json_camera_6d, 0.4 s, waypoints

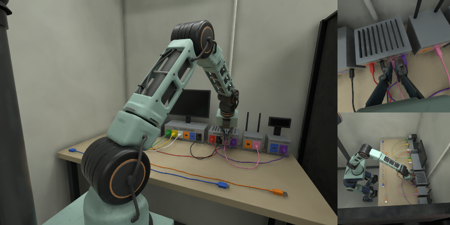R 305 144 882, 18 78 61, 92 9 -38, 11. Base. Camera 363, 2 -98 -19
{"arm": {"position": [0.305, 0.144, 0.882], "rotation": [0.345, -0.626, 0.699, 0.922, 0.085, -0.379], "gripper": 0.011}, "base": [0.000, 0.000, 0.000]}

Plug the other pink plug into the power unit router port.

{"arm": {"position": [0.309, 0.139, 0.898], "rotation": [0.335, -0.652, 0.680, 0.923, 0.083, -0.376], "gripper": 0.000}, "base": [0.000, 0.000, 0.000]}
